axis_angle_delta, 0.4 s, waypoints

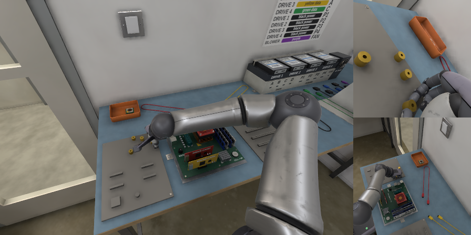R 500 -158 -2, 0 0 -100, 100 -5 0, 4, tips 14 26 90, 15 49 91, 5 37 58, -8 34 52. Base. Head -30 42. Camera 123 -44 476, 64 -37 -67, -50 -87 0

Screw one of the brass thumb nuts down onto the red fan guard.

position: 0.0 0.0 0.9; gripper: 0.0; thumb: 0.0 0.3 -0.1; index: 0.1 -0.4 -0.1; middle: 0.0 0.1 -0.3; ring: 0.0 0.1 -0.3
base: 0.0 0.0 0.0
head: -0.1 0.0
